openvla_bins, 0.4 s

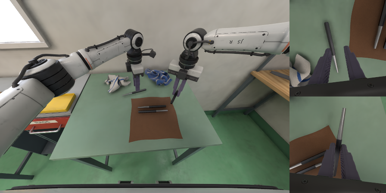R 171 -19 521, 0 67 75, 86 38 -34, 14. L -49 -61 582, -2 64 77, 31 73 -61, 31. Base. Head 0 48. Camera 1316, 0 -67 -74

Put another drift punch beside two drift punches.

98 140 119 127 167 170 0 120 128 143 129 121 122 61 128 128 128 128 128
